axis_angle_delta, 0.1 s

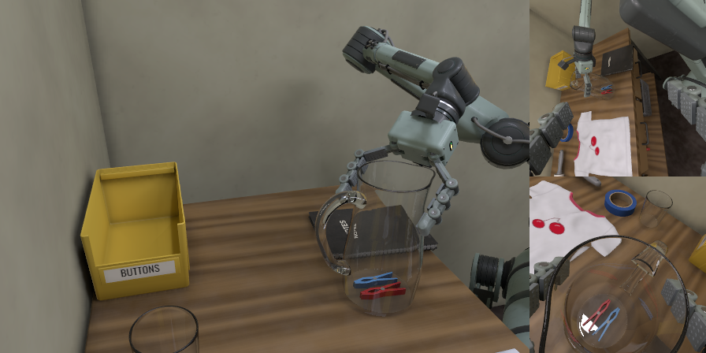R 470 -347 160, 77 -18 -61, -23 -97 0, 116. L 342 26 411, -21 -75 -63, -73 54 -41, 116. Camera 1000 -213 476, -77 -46 -44, -51 86 0

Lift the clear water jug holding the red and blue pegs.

right position: 0.0 0.0 0.0; gripper: 7.6
